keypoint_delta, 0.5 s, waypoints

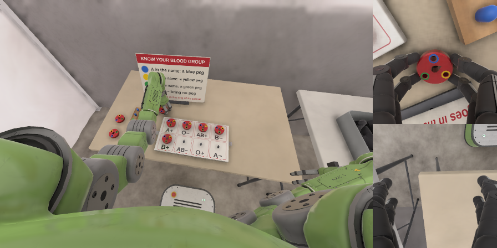R 558 656 85, 0 100 0, -99 0 16, 126, tips 18 -74 147, 18 74 147, -18 74 147, -18 -74 147. L -155 748 548, 0 100 0, -80 0 60, 44, tips 19 30 147, 18 -30 146, -18 -30 147, -18 30 146. Base. Camera 766, 0 87 50, 100 0 0

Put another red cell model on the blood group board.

R500500500 L505462491519499492484499509t500469487i500543480m500543480r500457480 B500500500
